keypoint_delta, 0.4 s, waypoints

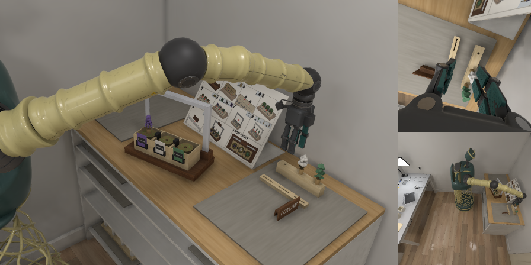R 351 741 1143, -1 100 0, 74 1 67, 48. Base. Camera 915, 2 53 85, 100 -4 0

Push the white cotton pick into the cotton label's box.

R547532502501501501503500499 B500500500
